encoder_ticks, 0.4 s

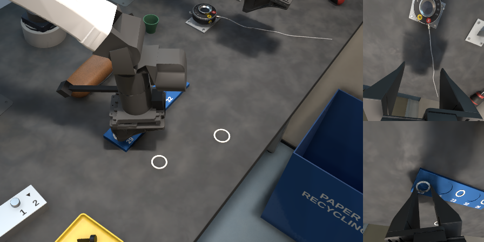R joints 28 16 107 50 88 -4, 337 -149 30, 9 9 -99, -52 85 3, 28. L joints 0 28 73 82 90 3, 399 296 109, -5 -1 -100, -4 100 0, 75. Camera 665 -558 747, -27 55 -79, 85 52 8
2364,2227,3265,2622,3046,2008,28,2049,2363,2883,2978,3067,2077,75

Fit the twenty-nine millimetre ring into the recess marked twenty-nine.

2374,2225,3283,2609,3051,2018,27,2049,2363,2883,2978,3067,2077,75
